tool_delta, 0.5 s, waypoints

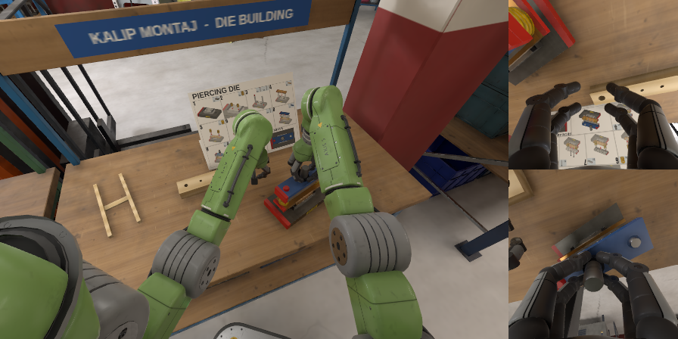R 155 553 446, 0 100 0, 99 0 11, 6, tips 20 -10 146, 18 12 146, -18 12 146, -18 -12 146. L -11 581 481, -3 96 29, -100 0 -8, 37, tips 18 26 147, 18 -27 146, -18 -26 147, -18 26 146. Base. Camera 706, 0 76 64, 100 0 0

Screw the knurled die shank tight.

R500500500500500575494t499512495i500483492m500480491r500518492 L500500500500500500499t500501500i500500500m500500500r500500500 B500500500
